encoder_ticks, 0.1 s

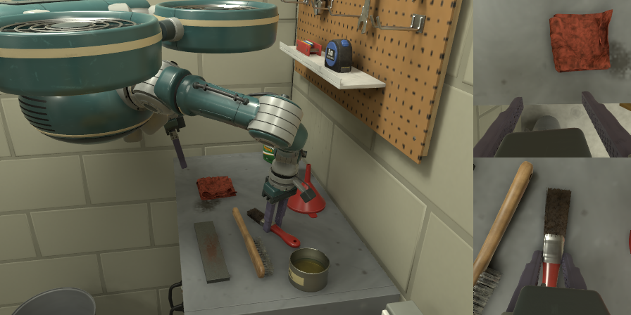R joints 45 85 -83 106 83 -49 -51, 239 -339 16, 6 17 -98, 95 -31 0, 27. L joints 74 25 -96 115 62 -75 54, 288 16 88, 15 -17 -97, -65 -76 4, 80. Torso joints 684. Camera -524 -761 615, 74 52 -43, 58 -82 0
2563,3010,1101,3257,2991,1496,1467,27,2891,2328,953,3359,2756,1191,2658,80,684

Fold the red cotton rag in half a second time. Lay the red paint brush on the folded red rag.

2571,3022,1108,3273,2996,1482,1469,0,2891,2328,953,3359,2756,1191,2658,80,684
